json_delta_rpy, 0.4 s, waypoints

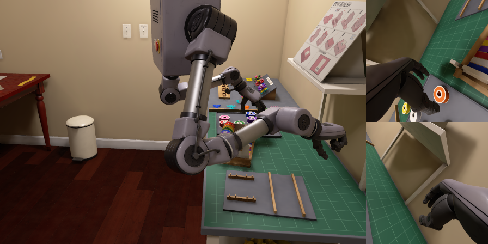R 410 -310 217, 42 0 -91, 88 25 41, 30, tips 15 24 124, 22 69 125, 5 69 126, -11 40 66, -27 38 59. L 427 292 127, 19 17 -97, -72 69 -2, 73, tips 15 -2 125, 24 -91 126, 5 -90 126, -11 -40 66, -27 -38 59. Base. Camera -234 -1056 670, 20 90 -38, 98 -22 0

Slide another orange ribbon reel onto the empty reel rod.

{"right": {"position": {"x": -0.2, "y": -0.1, "z": -0.1}, "rotation": {"roll": 0.1, "pitch": 0.1, "yaw": 0.0}, "thumb": {"thumb_x": 0.1, "thumb_y": -0.4, "thumb_z": 0.8}, "index": {"index_x": 0.5, "index_y": -0.5, "index_z": 0.0}, "ring": {"ring_x": -0.2, "ring_y": 0.1, "ring_z": -0.6}, "little": {"little_x": -0.3, "little_y": -0.1, "little_z": 0.1}}, "left": {"position": {"x": 36.0, "y": 14.0, "z": -62.1}, "rotation": {"roll": 6.5, "pitch": -4.9, "yaw": -4.0}, "thumb": {"thumb_x": 0.1, "thumb_y": -0.5, "thumb_z": 0.0}, "index": {"index_x": 0.5, "index_y": -0.4, "index_z": 0.0}, "middle": {"middle_x": 0.0, "middle_y": 0.3, "middle_z": 0.0}, "ring": {"ring_x": -0.1, "ring_y": -0.1, "ring_z": -0.2}, "little": {"little_x": 0.0, "little_y": 0.0, "little_z": 0.1}}, "base": {"forward": -0.1, "left": 0.1, "turn_left": 0.0}}
